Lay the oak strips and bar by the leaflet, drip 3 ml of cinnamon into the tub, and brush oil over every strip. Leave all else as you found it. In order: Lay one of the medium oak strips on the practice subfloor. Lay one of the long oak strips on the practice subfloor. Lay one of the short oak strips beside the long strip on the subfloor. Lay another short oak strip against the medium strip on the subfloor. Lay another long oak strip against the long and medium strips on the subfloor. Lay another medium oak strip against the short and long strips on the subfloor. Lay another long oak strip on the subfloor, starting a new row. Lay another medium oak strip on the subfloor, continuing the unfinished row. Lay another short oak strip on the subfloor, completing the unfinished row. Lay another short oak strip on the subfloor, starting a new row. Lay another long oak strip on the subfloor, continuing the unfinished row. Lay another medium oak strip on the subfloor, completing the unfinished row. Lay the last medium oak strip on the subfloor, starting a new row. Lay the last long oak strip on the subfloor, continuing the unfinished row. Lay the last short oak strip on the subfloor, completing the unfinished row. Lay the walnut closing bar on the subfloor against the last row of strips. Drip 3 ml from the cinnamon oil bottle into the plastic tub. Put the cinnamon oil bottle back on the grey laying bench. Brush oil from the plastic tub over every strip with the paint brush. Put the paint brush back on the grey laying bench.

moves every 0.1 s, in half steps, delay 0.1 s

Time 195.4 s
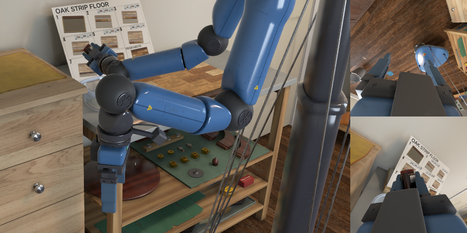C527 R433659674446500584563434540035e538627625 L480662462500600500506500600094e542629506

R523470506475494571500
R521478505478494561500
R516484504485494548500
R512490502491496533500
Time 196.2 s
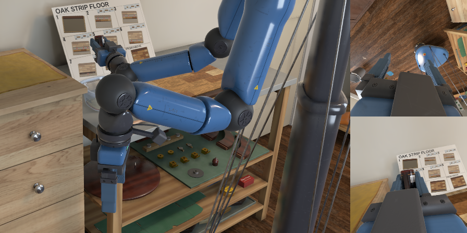C527 R439651676447482583584499554035e543628626 L480662462500600500506500600094e542629506

hold
hold
hold
R500500500500500502500
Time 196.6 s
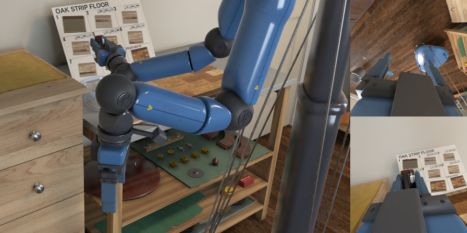C527 R439651676447482583584499554035e543628626 L480662462500600500506500600094e542629506

hold
hold
hold
hold
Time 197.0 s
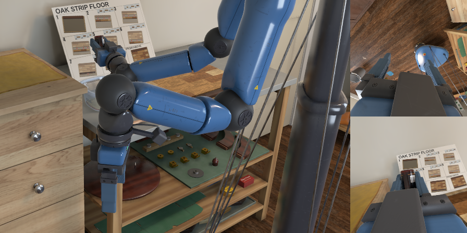C527 R439651676447482583584500554035e543628626 L480662462500600500506500600094e542629506

hold
hold
hold
hold
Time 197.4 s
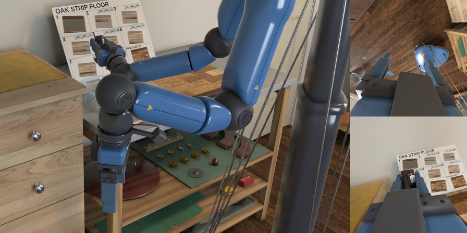C527 R439651676447482583584500554035e543628626 L480662462500600500506500600094e542629506

hold
hold
hold
hold
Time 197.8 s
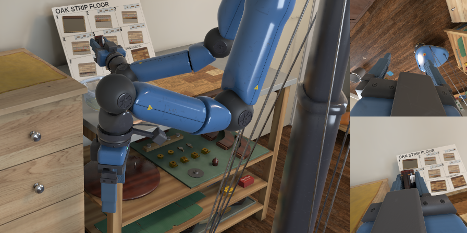C527 R439651676447482583584500554035e543628626 L480662462500600500506500600094e542629506

hold
hold
hold
hold
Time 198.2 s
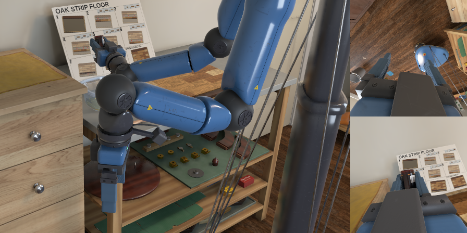C527 R439651676447482583584500554035e543628626 L480662462500600500506500600094e542629506

hold
hold
hold
hold
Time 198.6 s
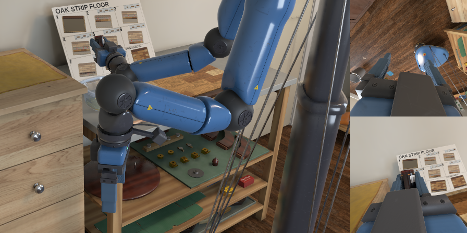C527 R439651676447482583584500554035e543628626 L480662462500600500506500600094e542629506

hold
hold
hold
hold
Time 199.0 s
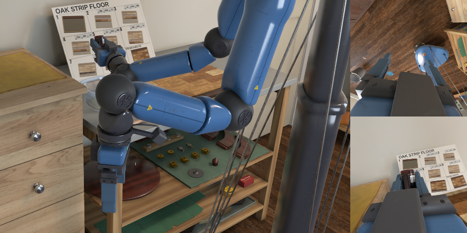C527 R439651676447482583584500554035e543628626 L480662462500600500506500600094e542629506

hold
hold
hold
hold
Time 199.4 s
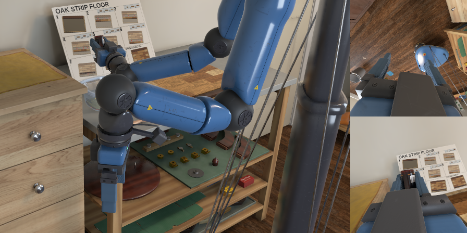C527 R439651676447482583584500554035e543628626 L480662462500600500506500600094e542629506

hold
hold
hold
hold
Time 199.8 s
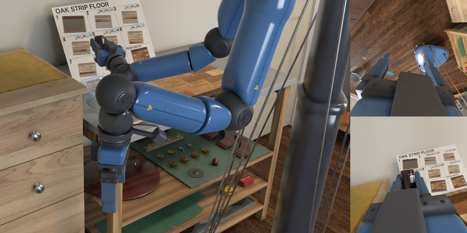C527 R439651676447482583584500554035e543628626 L480662462500600500506500600094e542629506

hold
hold
hold
hold
